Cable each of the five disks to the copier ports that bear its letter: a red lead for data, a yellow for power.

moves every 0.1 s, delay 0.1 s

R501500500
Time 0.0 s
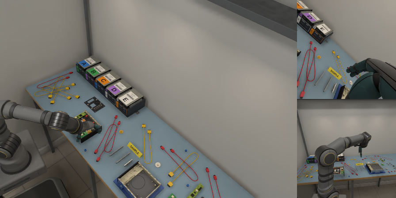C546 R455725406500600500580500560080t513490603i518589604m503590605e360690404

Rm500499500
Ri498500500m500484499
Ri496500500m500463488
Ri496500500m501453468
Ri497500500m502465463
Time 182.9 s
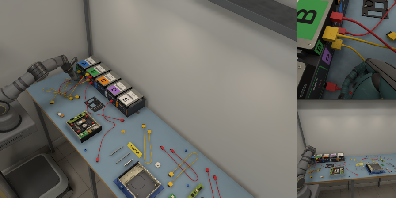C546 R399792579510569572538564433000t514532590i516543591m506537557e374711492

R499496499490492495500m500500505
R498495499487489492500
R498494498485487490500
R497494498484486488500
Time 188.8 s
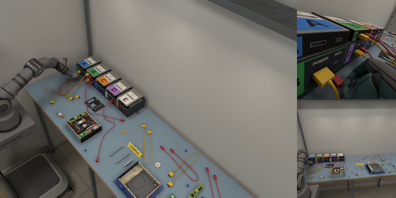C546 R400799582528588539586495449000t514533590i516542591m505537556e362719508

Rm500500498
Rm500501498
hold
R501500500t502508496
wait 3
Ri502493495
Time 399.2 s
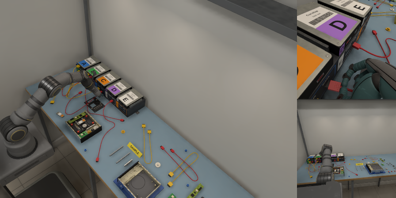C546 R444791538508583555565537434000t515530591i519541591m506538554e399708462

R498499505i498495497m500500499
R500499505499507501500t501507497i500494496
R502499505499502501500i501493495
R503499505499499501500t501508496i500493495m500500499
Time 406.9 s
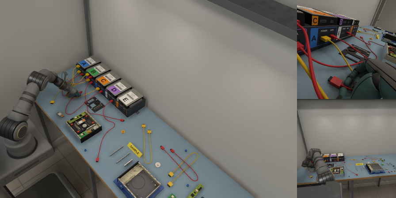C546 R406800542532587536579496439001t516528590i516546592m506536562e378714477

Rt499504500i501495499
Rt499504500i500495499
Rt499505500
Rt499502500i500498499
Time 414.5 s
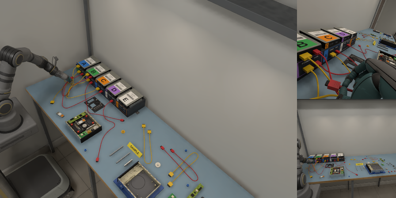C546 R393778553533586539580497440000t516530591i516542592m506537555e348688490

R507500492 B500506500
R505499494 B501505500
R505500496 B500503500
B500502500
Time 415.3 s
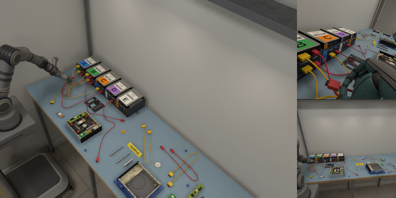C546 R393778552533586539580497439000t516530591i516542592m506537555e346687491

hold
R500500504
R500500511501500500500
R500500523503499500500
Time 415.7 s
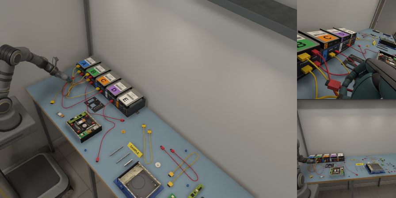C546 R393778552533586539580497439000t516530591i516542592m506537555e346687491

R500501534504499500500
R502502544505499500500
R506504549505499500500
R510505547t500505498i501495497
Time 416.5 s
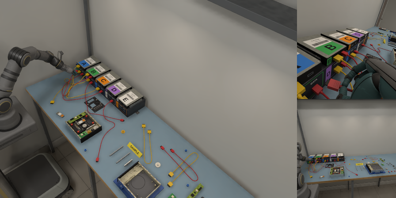C546 R397780574533583545580500440000t516530591i517542592m506537554e350698502

Rt500506497i501494496
Rt499504498i501495497
Rm500500501
hold
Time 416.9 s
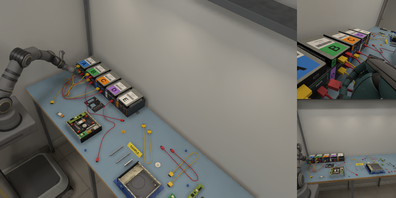C546 R398780576533583545580500441000t516530591i516542592m506537553e351700504

hold
hold
R501500502
R503500504500500501500
R506501507
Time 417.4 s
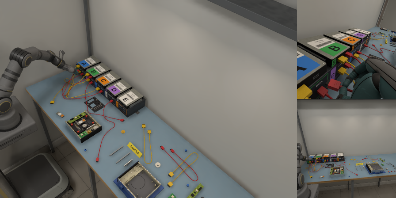C546 R398780576533583545580500441000t516530591i516542592m506537554e351700504

R508501509499500501500
R508501509
R507501508
R505500506
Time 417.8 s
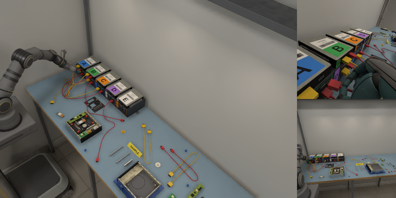C546 R400780579532584544580500441000t516530591i516542592m506537554e352702505

hold
hold
hold
hold
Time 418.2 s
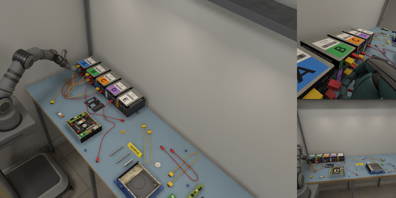C546 R401781580532584544580500441000t516530591i516542592m506537554e352703506

hold
R501499500
R502498500
R503498501
R504498502501500502500
R504499502502500503500
R504499502502500504500
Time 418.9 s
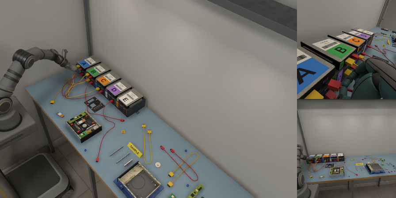C546 R402780580532584544580501441000t516530591i516542592m506537554e353704506

R503500501502502505500
R502500500503507505500
R500500500503512505500
R499500501503517504500
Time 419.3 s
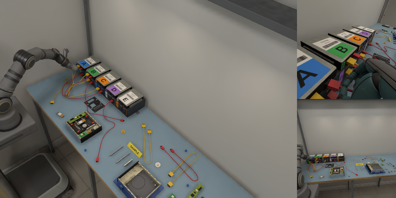C546 R403780581529584546579506439000t516530591i516542592m506537554e354704506

R497500501502521504500
R497500503501523503500
R496499504501522502500
R497499505500517502500t500506497i501494496
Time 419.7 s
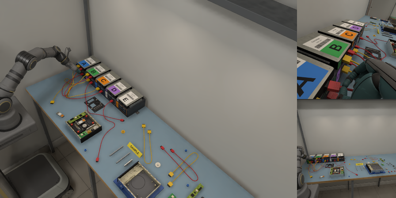C546 R402780581534584542566510425000t515530591i516542592m506537554e354708509

R499499506m500500499
R501500505499504501500t501507497i502493495
R502500504499500501500t501508497i502492495
Rt501508496i502491494
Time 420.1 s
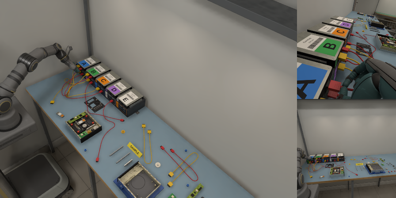C546 R401780583538585537554511417000t515530590i516542592m506537553e353715513

hold
hold
hold
hold
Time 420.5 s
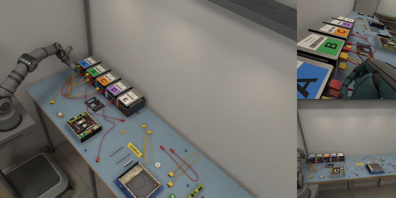C546 R401780583537585536555511417000t515530590i516542592m506537553e353715513

R504499501500497499500t501512494i503488492
R505499501500493499500t501513493i503487491
R507499502500491499500
R509499503500491499500t501513493
R509500504
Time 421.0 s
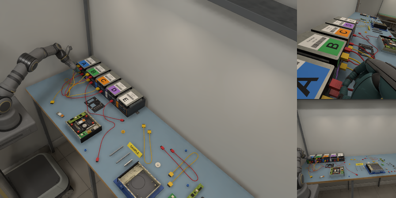C546 R401780583536585538559511420000t515531590i516542592m506537553e353714512

R509500504500496499500
hold
hold
hold
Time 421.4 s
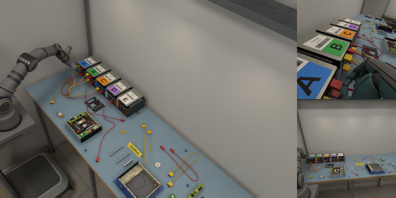C546 R402780584535585540563510423000t515531590i516542592m506537553e353713512

R505499502
R504499501
Rt501509496i502492494m499500502
R503499500t500501499i500502498m499500504
Rt500496500i499509500m500500506
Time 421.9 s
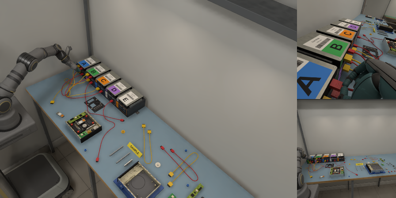C546 R402780584535585540563510423000t515531590i516542592m506537553e353712512

R503499499t500495501i499510500
R501495497t501495501i499510501m500500502
R498489495t501495502i499505501m500500502
R493478492t502496501i500501500m500499503
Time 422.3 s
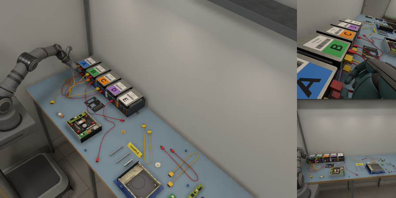C546 R402780584535585540563510423004t513528590i515552591m506537559e354712511

R489468488t501496501i499501500
R487462486t500499500
R487462485i500501500
R489469487
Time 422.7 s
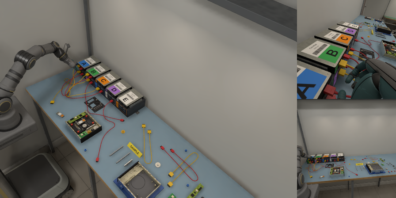C546 R400772581535585540563510423009t515523591i515555592m506536562e352705508

R492476490
hold
hold
hold
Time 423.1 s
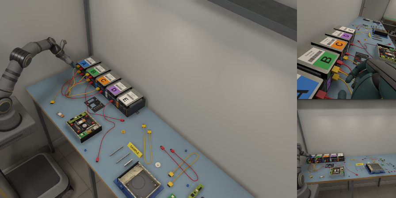C546 R397764578535585540564510423009t515524591i515555592m506536562e351699504

hold
hold
B500497500
B500487500
R501499499 B500472500
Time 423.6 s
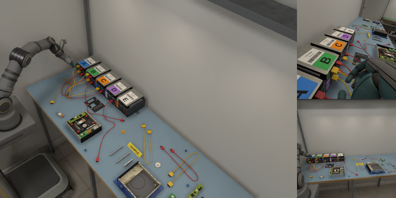C546 R396763578535585540563510423009t515524591i515555592m506536562e351699503

B499457500
B499446500
B499438500
B499435500
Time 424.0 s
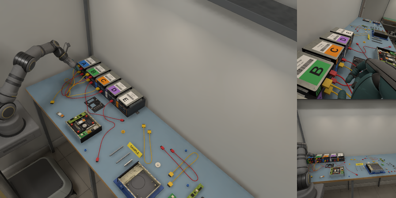C546 R407763567535585540563510423009t515524591i515555592m506536562e361699492

B499435501
B499440501
B499448500
B499460500
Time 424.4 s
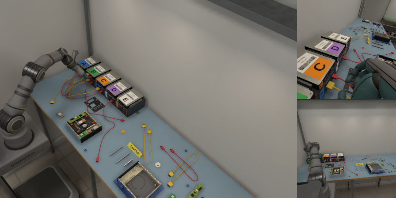C546 R424763548535585540564510423009t515524591i515555592m506536562e379699474

B500474500
B500488500
R499500502500500500500
R499500501
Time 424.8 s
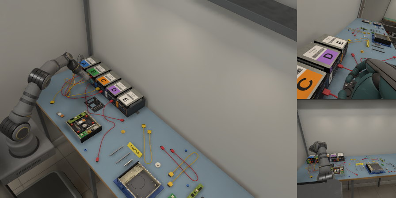C546 R433763539535585540564510423009t515524591i515555592m506536562e387699466

hold
hold
hold
hold
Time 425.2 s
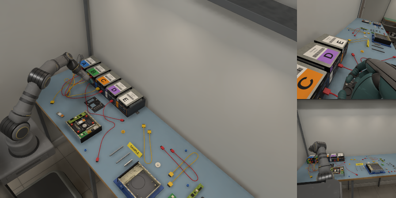C546 R433763540535585540564510423009t515524591i515555592m506536562e387699466

R504500495500501500500
R508502490499503500500
R517504479498506499500
R526506468497508499500
R536508456496511499500
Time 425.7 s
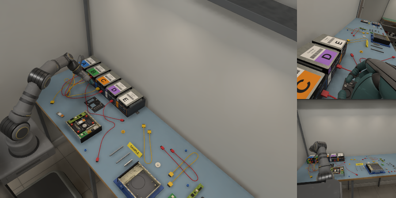C546 R434764538536585539562510422009t515524591i515555592m506536562e388699465

R543510447496514499500
R547511442495516499500
R549511440495517499500
R550512439494517499500
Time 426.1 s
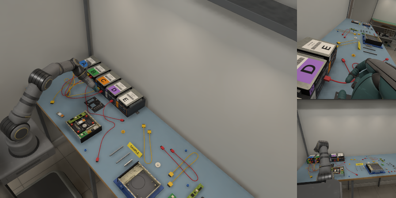C546 R446767523541586531552506415009t515524591i515555592m506536562e391697461

R550513439494516499500
R548515442494515499500
R545519447495514500500
R540525454496512500500
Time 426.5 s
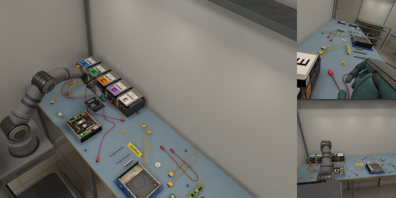C546 R461770505546587518536500407009t515524591i515555592m506536562e396697457

R535530463497510500500
R529534473497507500500
R522533482498505500500
R515529490
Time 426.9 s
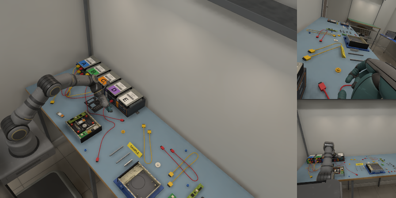C546 R472779492548587509526497403009t515524591i515555592m506536562e402701456

R509522495
R505514498
hold
hold
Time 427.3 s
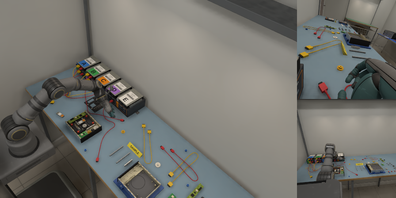C546 R476786490548588507523495403009t515524591i515555592m506536562e405707458

hold
hold
R503504500500498500500
R508510500500496500500
R515520501500492500500
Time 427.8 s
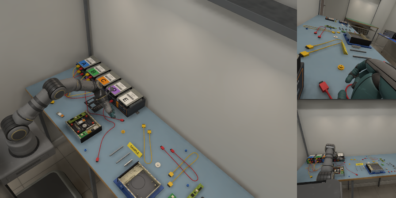C546 R476787490548588507523495403009t515524591i515555592m506536562e406707458

R520528501500489500500
R519531501500489500500
R515528501501491500500
R509521501
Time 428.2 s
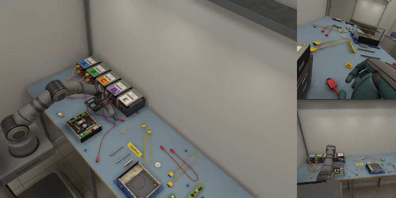C546 R481794490547588511532495405009t515524591i515555592m506536562e408711459

R504514500
hold
R500504499
hold
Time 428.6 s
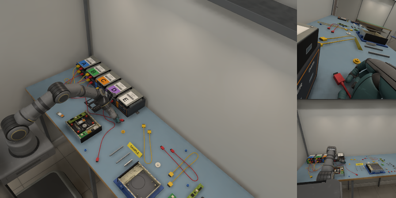C546 R483800491546587514536496407009t515524591i515555591m506536562e410714459

hold
hold
Rt499505500i500495500
hold
R501501499499500500500i500495500
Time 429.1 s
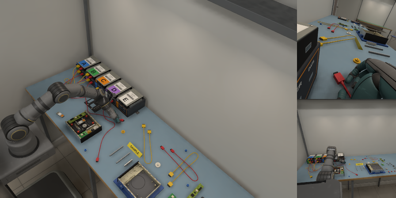C546 R483800491546587515537496407007t515525590i515553592m506536562e410714459

Ri500495500
Ri500495500
Ri500495500
Rt500503500i501495500
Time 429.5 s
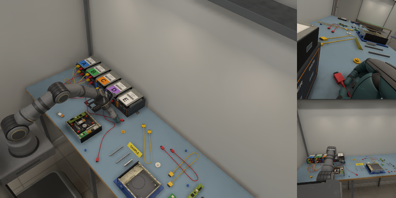C546 R483800491546587514537496407001t515528590i515547592m506536562e410714459

Rt499504500i501495499
Rt499504500i501495499
Rt499505500i500495498
hold
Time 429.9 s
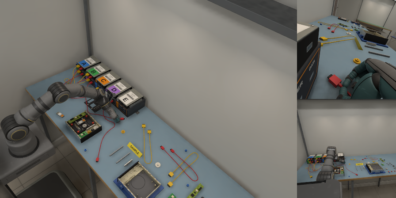C546 R483800491546587514537496407000t515529591i516542592m506536562e410714459

Rt500505499
Rt500503499i501497498
Rt500506497i501494496m500500498
Rt501509495i502492494m500500497
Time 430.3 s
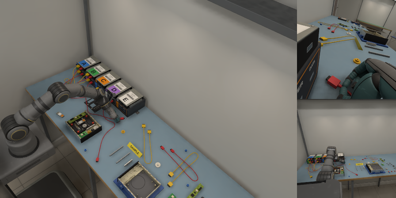C546 R483800491546587514537496407000t515530591i516542592m506536561e410714459

hold
R500500499i502492494m500500497
R500497499
R499492499m500500497
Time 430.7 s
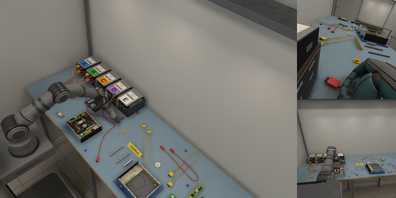C546 R483800491546587514537496407000t515530590i516542592m506536558e410714459

R499485499
R498481500t500506497i501494496m500500497
R498481500t500504498i501496497
R499486500m500501498
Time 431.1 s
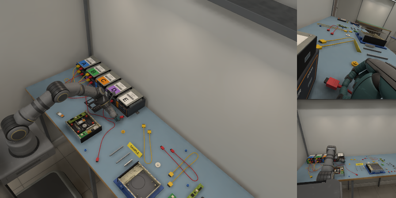C546 R482796491546587514536495407000t516530591i518542592m506536555e409712459

R499491500
Rm500501500
hold
Rm500500501
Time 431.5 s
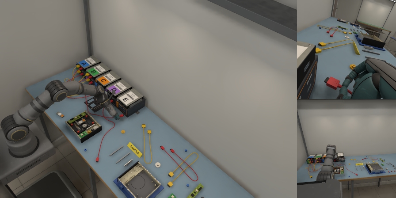C546 R482793491546587514536495407000t515530590i516542592m506537554e408710458

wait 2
R498498501501498499500
R495495503503496497500
R489488509506491493500
R481481515510485489500
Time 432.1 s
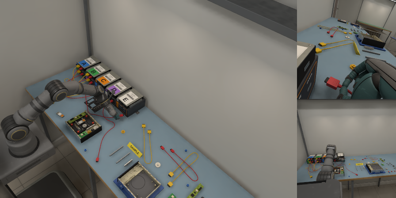C546 R482793491547587515538496407000t515530590i516542592m506537555e408709458

R473474520511478487500
R466471522512472488500
R462472522508469493500t500505498i501495497
R461476523504468497500i501494496m500500499
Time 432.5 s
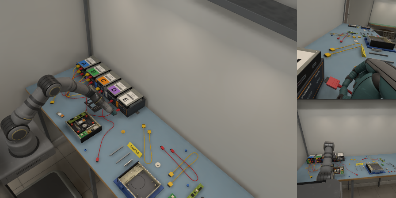C546 R475786497553579533554499416000t515530590i516542592m506537555e400699455

R463483523498470501500t500506497i501493496
R468489525494472504500t500507496i500493495
R478494526492476508500t500505498i501495497m500501499
R490498528491480511500t500504498i501496497
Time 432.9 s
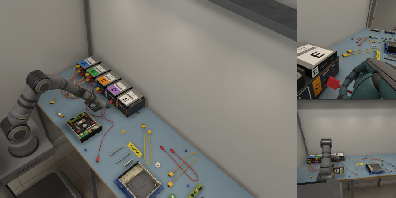C546 R464780505541577549578499437000t515530590i516542592m506537554e393690451

R501500525493486511500m500500501
R507502521495491510500
R508501514497495508500
R507501508
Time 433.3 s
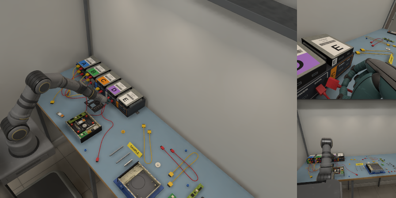C546 R461780512523585548587503452000t516530590i517542592m506538554e394690450

R504500504
hold
hold
hold
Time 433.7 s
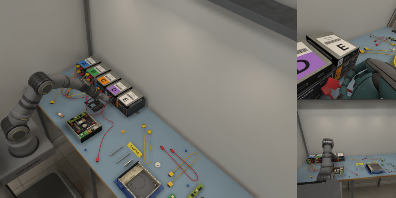C546 R462780514519586547588506453000t515530590i517542592m506538554e396692450

hold
R501500500501500503500
R501500500502500507500
R501501500503500513500
R502501500505499519500
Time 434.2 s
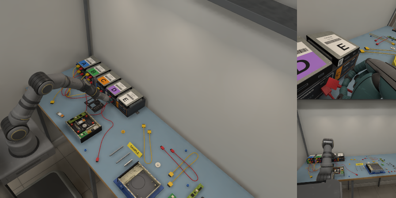C546 R463780515517586548588509453000t515530590i517542592m506538554e396692450

R502501501507499524500
R503501501510499527500
R502501501512500529500t500505498i500495497
R502501501513501529500i500494496m500500499
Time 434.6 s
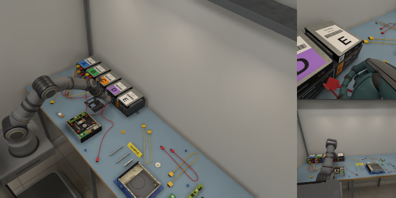C546 R462781515498585553584530455000t515530590i517542592m506538554e402693444

R502501501514501528500t500506497
R503501502514501526500t500507496i500493495e534528470
R503501502512501520500t500508496i500492495m500500499
R504500502509501514500t500507497i500493496e522523480
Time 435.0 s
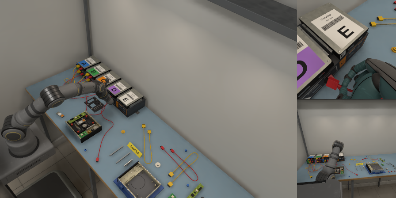C546 R462781516476573564571558460000t516530590i517542592m506538554e412700436

R503499501505501508500t500505498i500495497e513515488
Rt500504498i500496497
Rm500500501
R500500500
